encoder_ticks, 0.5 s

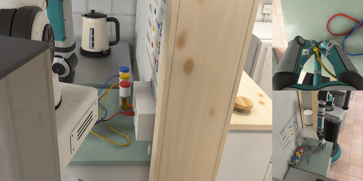R joints -14 47 126 -78 -12 -144, 451 154 37, 11 24 -97, -53 -81 -26, 8, tips 0 -17 144, 11 -2 146, 6 8 143, -5 8 143, -12 -1 145. Torso joints 859. Base. Camera -324 -282 625, 87 18 -46, 23 -97 6
1884,2586,3478,1161,1911,412,8,0,-17,144,11,-2,146,6,8,143,-5,8,143,-12,-1,145,859,0,0,2048

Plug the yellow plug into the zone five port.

1883,2531,3501,1004,1915,573,22,0,10,124,-29,9,107,-13,-20,113,13,-19,115,28,3,108,859,0,0,2048
